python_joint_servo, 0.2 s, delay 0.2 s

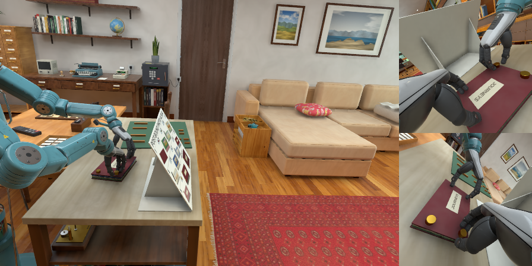R joints 40 38 -57 98 40 -54 15, 490 -148 842, 0 -2 -100, 81 58 -1, 26, tips 15 26 124, 24 67 125, 7 67 125. L joints 49 2 -36 48 63 -58 -30, 552 -7 842, -21 -27 -94, -66 75 -6, 59, tips 18 -9 124, 21 -83 125, 5 -84 125. Torso joints 360. Base. Camera 293 -1109 1388, 49 79 -36, 86 -51 6
right.servo_j([0.700, 0.662, -0.987, 1.703, 0.696, -0.936, 0.253])
right.gripper.move(0.026)
right.move_thumb(0.015, 0.026, 0.124)
right.move_index(0.024, 0.067, 0.125)
right.move_middle(0.007, 0.067, 0.125)
left.servo_j([0.861, 0.038, -0.630, 0.836, 1.095, -1.009, -0.525])
left.gripper.move(0.059)
left.move_thumb(0.018, -0.009, 0.124)
left.move_index(0.021, -0.083, 0.125)
left.move_middle(0.005, -0.084, 0.125)
torso.move(0.360)
base.move(0.000, 0.000, 0.000)

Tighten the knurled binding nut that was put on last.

right.servo_j([0.923, 0.627, -1.117, 1.362, 1.506, -0.980, -0.909])
right.move_middle(0.006, 0.067, 0.125)
left.servo_j([0.856, 0.037, -0.630, 0.827, 1.096, -1.003, -0.535])
left.move_thumb(0.015, -0.010, 0.124)
left.move_index(0.021, -0.084, 0.125)
left.move_middle(0.004, -0.083, 0.125)
torso.move(0.358)
